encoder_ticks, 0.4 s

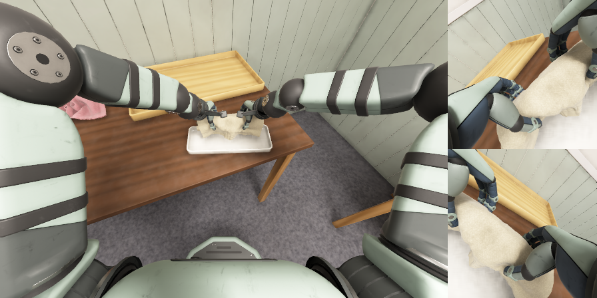R joints 129 22 43 104 30 7 -11, 572 -74 70, 3 25 -97, 99 9 5, 50, tips 12 8 105, 18 71 105, 3 71 105, -11 69 103. L joints 140 -1 23 104 11 5 13, 570 37 70, 5 -24 -97, -100 2 -5, 50, tips 13 -7 104, 18 -70 105, 3 -69 105, -10 -67 102. Torso joints 601. Base. Head 0 55. Camera 127 -1 523, 57 0 -82, 0 -100 0
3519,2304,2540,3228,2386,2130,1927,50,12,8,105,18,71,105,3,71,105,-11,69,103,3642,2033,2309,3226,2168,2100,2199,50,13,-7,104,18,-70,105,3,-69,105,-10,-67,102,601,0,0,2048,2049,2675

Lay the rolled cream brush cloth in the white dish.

3513,2310,2533,3263,2380,2166,1935,35,13,22,103,18,65,105,3,67,105,-10,66,102,3637,2029,2311,3259,2171,2137,2208,36,14,-21,103,18,-62,105,3,-66,105,-10,-64,102,601,0,0,2048,2048,2675
